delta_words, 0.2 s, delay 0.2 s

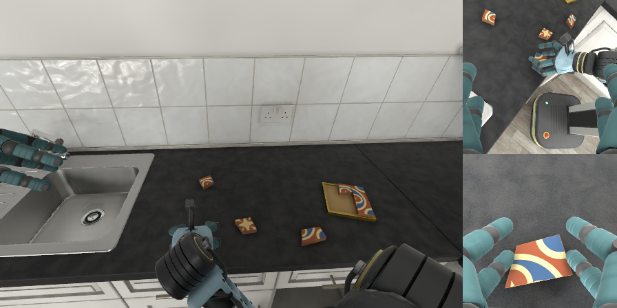R -90 473 317, -10 70 71, 99 0 14, 48, tips 19 -32 131, 19 32 131, -19 34 131, -19 -34 131. L -298 211 270, 72 63 28, 59 -34 -73, 112, tips 19 66 131, 19 -66 131, -19 -66 131, -19 66 131. Base. Camera 520, 0 58 82, 100 0 0

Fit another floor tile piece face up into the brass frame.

R right 9 up 33 away 47 ccw 6 open 1t500500500i500500500m500491499r500509498 L right 0 tipaway 0 B500500500
